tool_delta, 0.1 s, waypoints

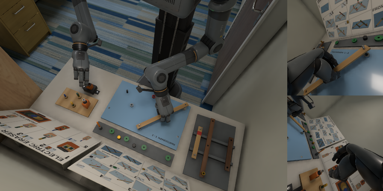R -260 707 452, -18 88 -44, 25 -39 -88, 30, tips 17 23 123, 26 70 124, 6 70 124, -13 40 67. L 105 819 328, 0 100 0, -42 0 91, 14, tips 17 -32 123, 25 -63 125, 6 -63 124, -14 -43 56. Base. Camera 1696, 2 88 47, 100 -3 0

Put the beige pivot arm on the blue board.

R499500499500500500501t500500500i500500500m500500500r500500499 L500500500500500500486t503480493i499511497m500508498r500500500 B500500500
